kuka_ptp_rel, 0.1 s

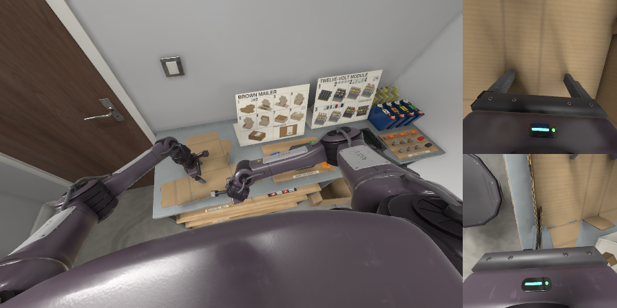R joints 57 31 -108 103 -47 -53 55, 362 -73 49, 34 1 -94, 94 6 34, 7. L joints 48 19 -73 56 -59 -18 23, 503 66 17, 1 -26 -97, -100 -4 0, 104. Torso joints 883. Base. Head -12 58. Camera 119 -16 779, 52 -11 -85, -21 -98 0

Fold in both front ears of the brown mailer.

R: PTP_REL {A1 -0.07, A2 -0.08, A3 0.01, A4 -0.02, A5 -0.03, A6 -0.08, A7 0.06}
R: GRIP(5.1)
L: PTP_REL {A1 0.03, A2 0.10, A3 0.06, A4 0.24, A5 -0.13, A6 -0.08, A7 0.14}
L: GRIP(105.1)
